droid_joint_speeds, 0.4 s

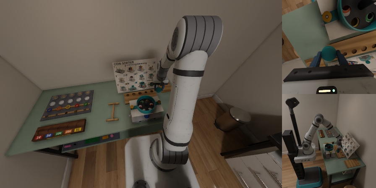R joints 10 22 118 0 39 -1, 507 -83 164, 1 -1 -100, 15 99 0, 50. Torso joints 522. Base. Camera -1 139 748, 63 -9 -77, -14 -99 0

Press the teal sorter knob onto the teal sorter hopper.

[-0.36, -0.50, 0.42, 0.00, 0.08, 0.14, 0.63, 0.000, 0.000, 0.000, 0.000]
